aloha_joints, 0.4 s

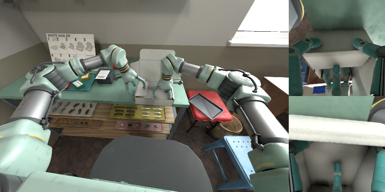R joints 88 16 -91 75 -126 107 49, 569 -62 17, 0 0 -100, -92 40 0, 90, tips 0 -53 147, 46 27 146, -45 28 146. L joints 88 35 -83 90 -111 90 59, 564 113 73, 9 -36 -93, 86 50 -11, 76, tips 0 45 146, 39 -23 146, -40 -25 146. Torso joints 255. Base. Head 7 46. Camera 103 11 491, 69 8 -72, 12 -99 0
[1.528, 0.619, -1.453, 1.575, -1.932, 1.565, 1.027, 0.54, 0.000, 0.045, 0.146, 0.039, -0.023, 0.146, -0.040, -0.025, 0.146, 1.529, 0.275, -1.581, 1.307, -2.193, 1.864, 0.852, 0.64, 0.000, -0.053, 0.147, 0.046, 0.027, 0.146, -0.045, 0.028, 0.146, 0.255, 0.000, 0.000, 0.000, 0.117, 0.805]

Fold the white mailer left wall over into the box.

[1.612, 0.490, -1.643, 1.531, -2.092, 1.694, 1.080, 0.30, 0.000, 0.032, 0.144, 0.023, -0.013, 0.143, -0.024, -0.014, 0.143, 1.508, 0.280, -1.585, 1.319, -2.206, 1.843, 0.865, 0.64, 0.000, -0.053, 0.146, 0.045, 0.026, 0.148, -0.044, 0.031, 0.147, 0.254, 0.000, 0.000, 0.000, 0.116, 0.804]
